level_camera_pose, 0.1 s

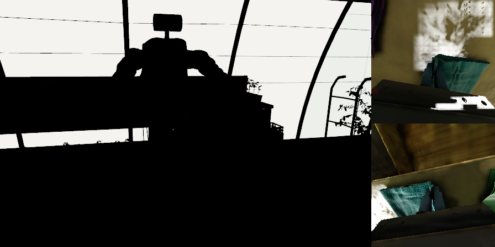R -34 462 1339, -22 97 -5, 95 23 20, 8. L 23 463 1103, -22 97 -5, -95 -23 -22, 8. Base. Camera 1282, 0 23 97, 100 -1 0
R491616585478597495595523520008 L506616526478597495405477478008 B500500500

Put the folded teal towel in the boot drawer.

R491616585478598496595522521005 L506616526479598495405478478006
